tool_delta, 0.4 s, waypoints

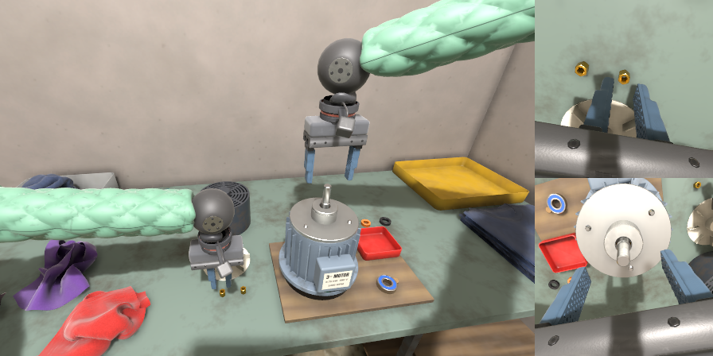R 129 267 474, 0 100 0, -99 0 -14, 76. L -109 520 408, 0 100 0, -99 0 -14, 23. Camera 568, 0 50 86, 100 0 0

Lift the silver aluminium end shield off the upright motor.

R500499587 L500500500500500500500
